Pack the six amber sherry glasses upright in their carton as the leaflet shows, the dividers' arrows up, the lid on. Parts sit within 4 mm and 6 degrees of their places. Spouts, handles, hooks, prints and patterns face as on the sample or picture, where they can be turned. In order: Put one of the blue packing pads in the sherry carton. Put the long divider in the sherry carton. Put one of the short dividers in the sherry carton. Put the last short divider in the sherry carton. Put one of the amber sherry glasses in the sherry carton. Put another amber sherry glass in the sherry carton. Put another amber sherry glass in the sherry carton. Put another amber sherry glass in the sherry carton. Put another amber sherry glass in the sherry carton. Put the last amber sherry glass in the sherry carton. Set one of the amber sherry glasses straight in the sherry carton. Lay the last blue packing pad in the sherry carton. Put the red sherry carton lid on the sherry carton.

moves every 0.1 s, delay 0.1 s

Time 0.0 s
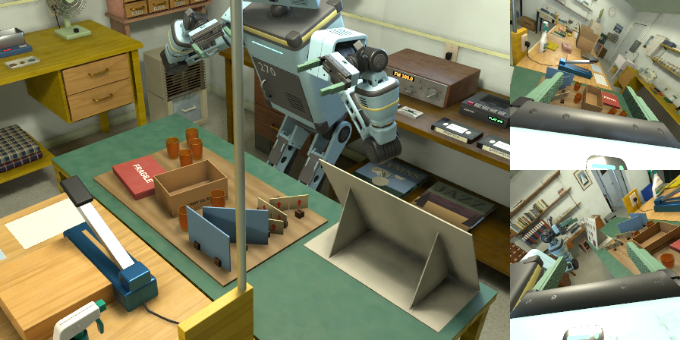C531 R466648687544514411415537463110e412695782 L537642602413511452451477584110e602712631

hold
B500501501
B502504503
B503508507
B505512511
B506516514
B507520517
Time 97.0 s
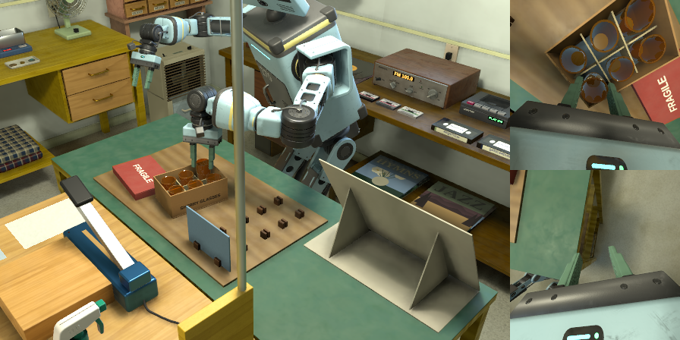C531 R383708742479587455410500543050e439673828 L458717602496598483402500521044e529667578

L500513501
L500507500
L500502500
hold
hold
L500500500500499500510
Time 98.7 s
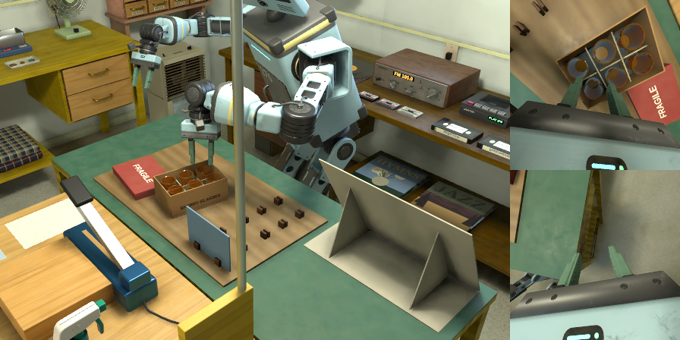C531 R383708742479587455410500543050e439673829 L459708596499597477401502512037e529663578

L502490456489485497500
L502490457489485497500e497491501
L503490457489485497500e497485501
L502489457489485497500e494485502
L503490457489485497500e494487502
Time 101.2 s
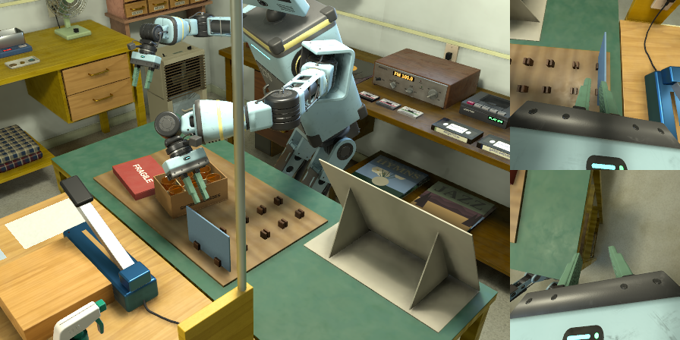C531 R383708742479587455410500543050e439673828 L466701541539577449416506446016e520655581

L498505533511513503500
L499505533511513502500
L499506533512513502500
L498506533512512502500
L498505533511512503500
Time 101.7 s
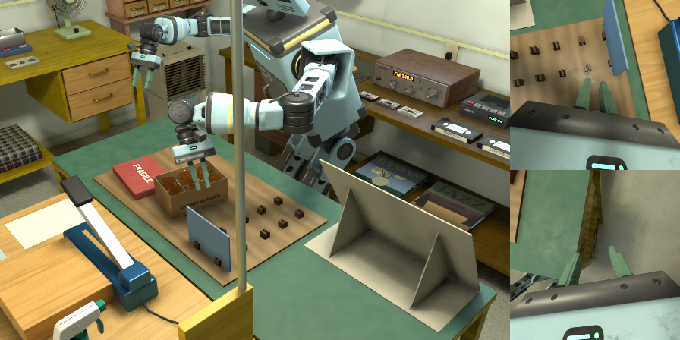C531 R383708742479587455410500543050e439673828 L465704559523588458405510470016e529656578

L499505533511513503500
L499504533512513502500e508499498
L499505534512513502500e508499498
L499506534511513503500e508501498
L499507533511513503500
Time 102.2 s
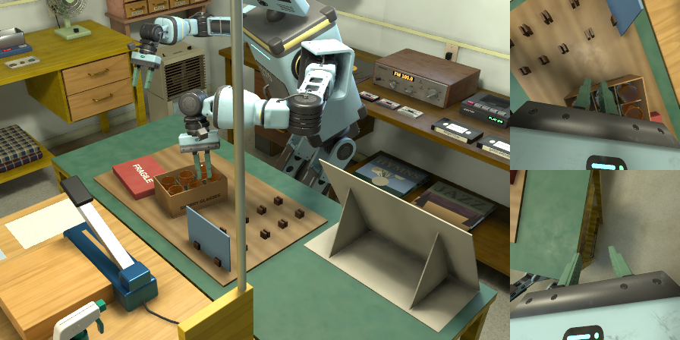C531 R383709742479587455410500543050e439673829 L464707576510595472401509495016e533656577

L499507532511513502500
L499510531511512502500
L499509526509510502500
L500506520507508502500
L500504511504505501500
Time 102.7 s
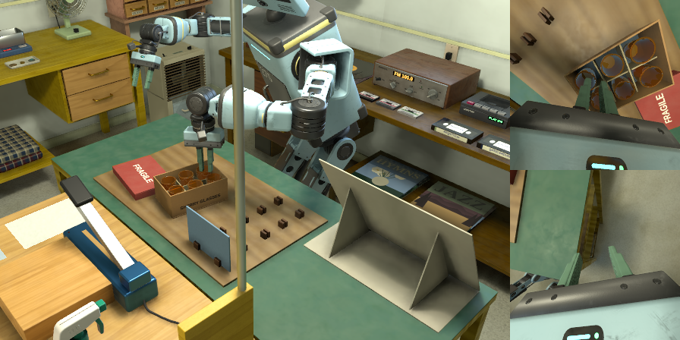C531 R383708742479587455410500543050e439673828 L463711592501599488402503518016e535659576

hold
hold
hold
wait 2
L500508500
L500516500
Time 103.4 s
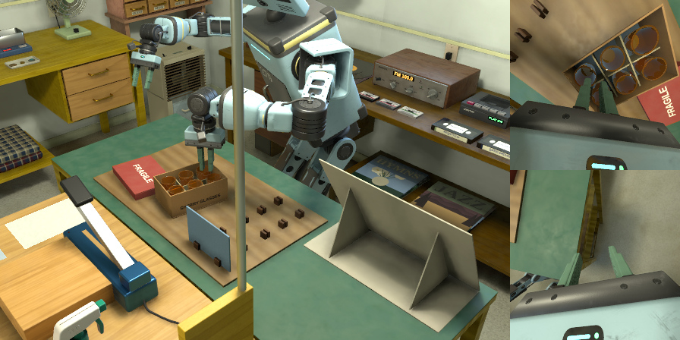C531 R383708742479587455410500543050e439673829 L463712593500600491402502521016e536659576

L500517500
L500513500
L500511500
L500510500
L500506500
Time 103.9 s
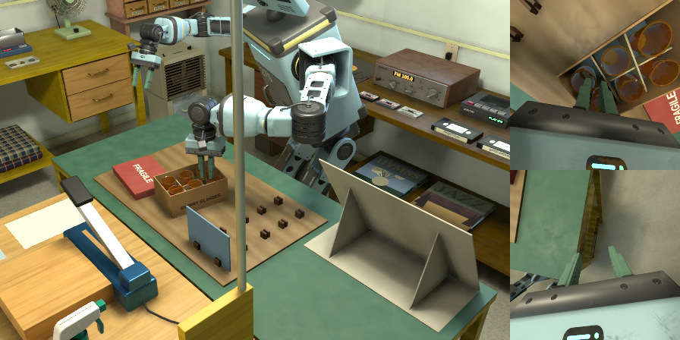C531 R383708742479587455410500543050e439673829 L463720593500600491402502521016e536663576

L500502500
hold
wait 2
L500500500500500500484
hold
hold
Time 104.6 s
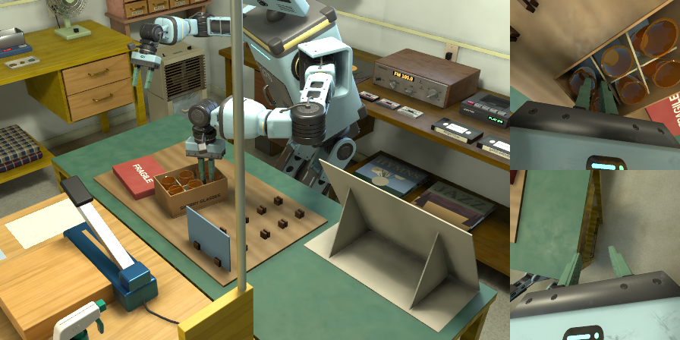C531 R383708742479587455410500543050e439673828 L463721593500600491402502521006e536663576

hold
L500501500
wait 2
L500499499
L500498499
L500498498
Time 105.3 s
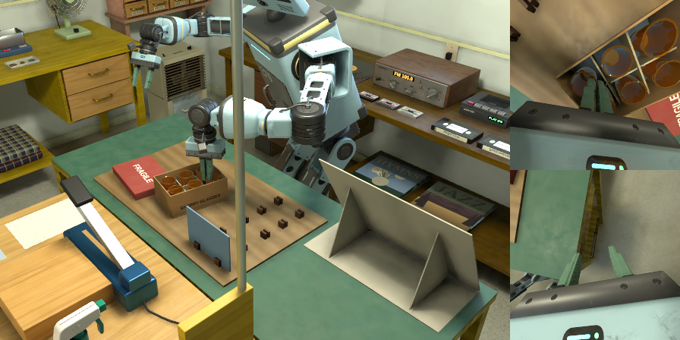C531 R383708742479587455410500543050e439673828 L463721593500600491402502521005e536663576

L500500497
L500501498
L500502500
L500502500
hold
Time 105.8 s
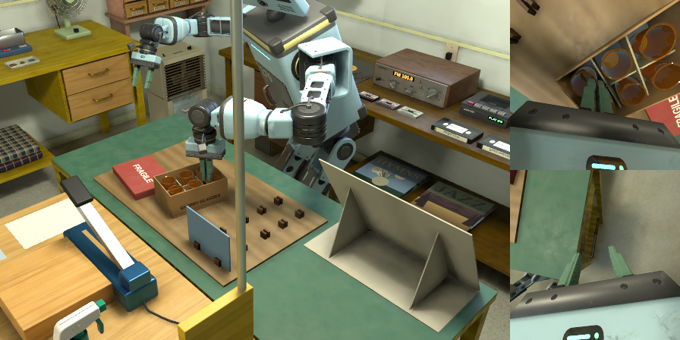C531 R383708742479587455410500543050e439673829 L463721592500600491402502521005e536663576

hold
hold
L500502500500500500510
L500502500500500500509
hold
hold
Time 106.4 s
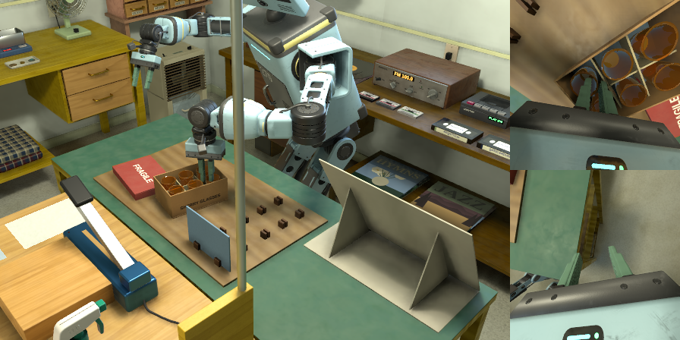C531 R383708742479587455410500543050e439673829 L463721592501600491402503521014e536663576

hold
hold
L500488500
L500477499
L500470493498497499500e499486500
L500469486495494498512
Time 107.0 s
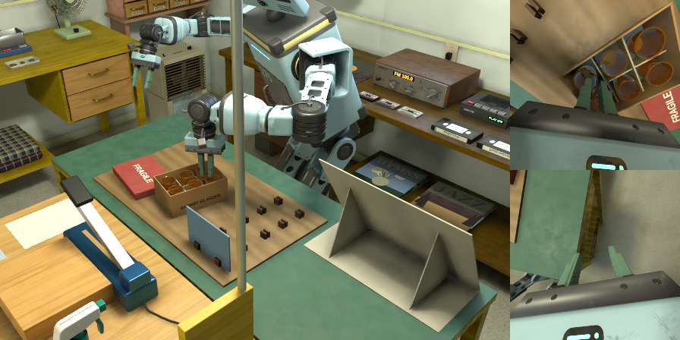C531 R383708742479587455410500543050e439673829 L463713591501599489402503519014e536660576

L499477476492491498500
L499487469490488498500
L500491465489487498500
L500491465489487497500
L500491466489487497500
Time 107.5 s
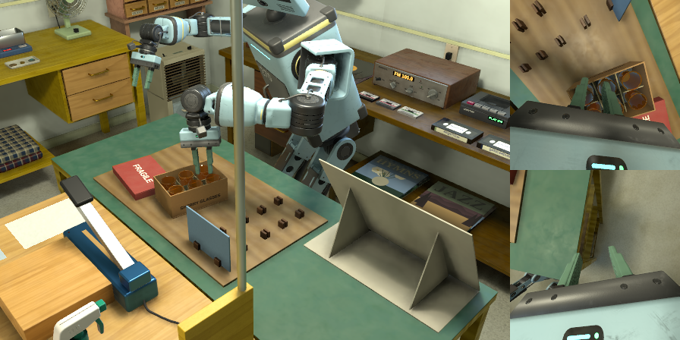C531 R383708742479587455410500543050e439673828 L463704575510596473400509496026e533656577

L499491467488487498500
L500491466488486498500
L500491466489487497500
L500491467489487497500e489494504
L500490467488487498500e488494504
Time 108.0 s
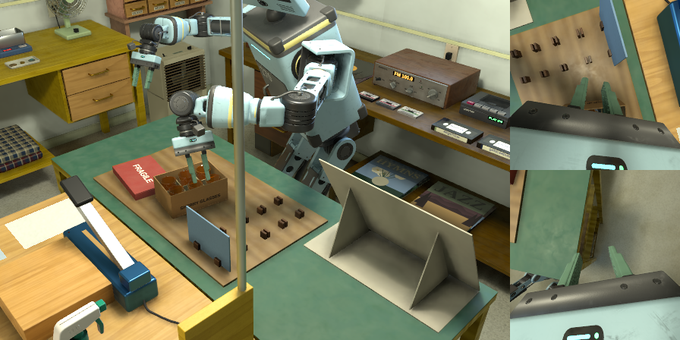C531 R383708742479587455410500543050e439673828 L464700558522589460405511472026e529655578

L501490467488487498500e486495505
L501493468489487498500
L502496468489487498500
L503501468489487497500
L503503469489487497500
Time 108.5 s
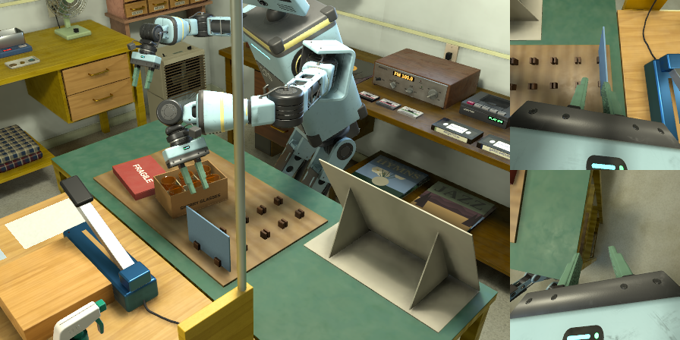C531 R383709742479587455410500543050e439673828 L465696538540577449417506444026e518653582

L504507472489488497500
L504509477490490498500
L504508483493493499500
L502505491496496500500
L501501497
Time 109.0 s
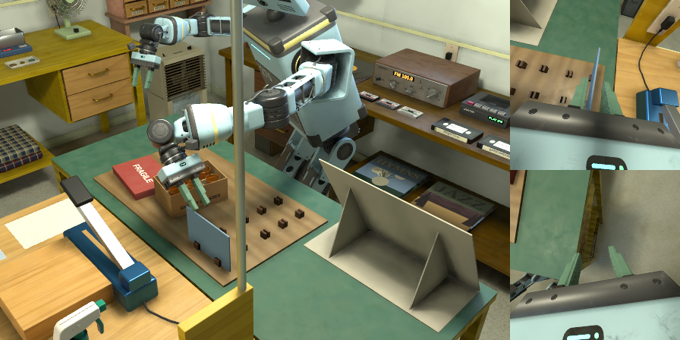C531 R383708742479587455410500543050e439673828 L467700528551568447428500431026e511656585

hold
hold
L503507496
L507515491
L509520490
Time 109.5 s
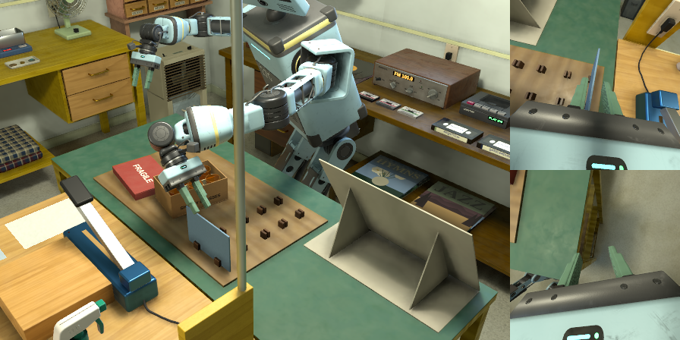C531 R383708742479587455410500543050e439673829 L469703526551567446428499430026e511658585

L508520492
L505517495
L503514497
L502508498
L501504499
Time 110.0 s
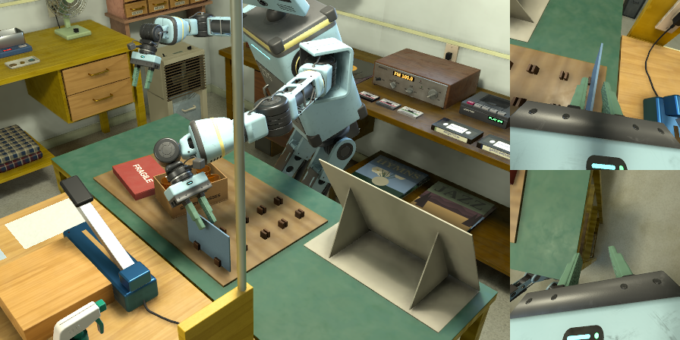C531 R383708742479587455410500543050e439673829 L472711523551567446428499431026e512662584

hold
hold
L500500500500500499474
hold
hold
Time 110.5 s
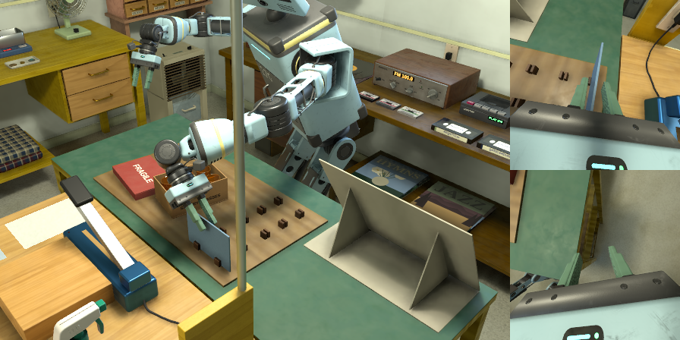C531 R383708742479587455410500543050e439673829 L472711523552567446428500431026e512662585

hold
hold
hold
hold
hold
L499487500
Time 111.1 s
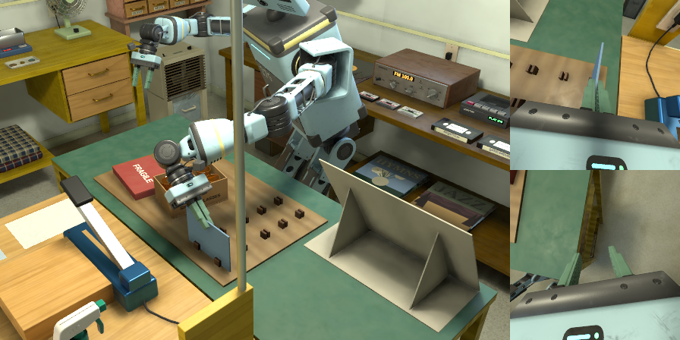C531 R383708742479587455410500543050e439673828 L472711523552567446428500431003e512662585

L499474500
L499464502500501500500
L499461504500503498500
L497468512499508495500
L495479520499513493500
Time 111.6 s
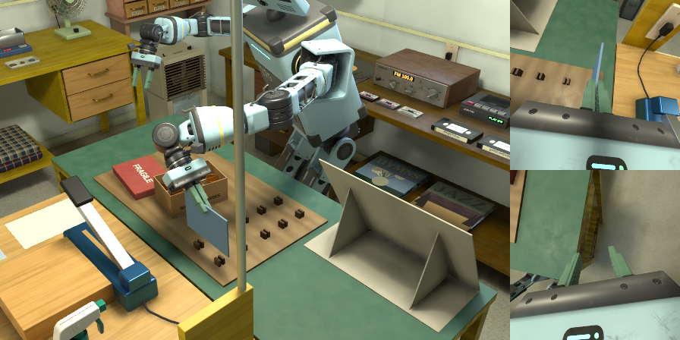C531 R383708742479587455410500543050e439673828 L471697524551567445426501432003e514656584

L493489524499515491500
L492494524499515491500e507491498
L492496524499516491500e506490498
L493497524499516491500e504488499
L493498524499515491500e501487501
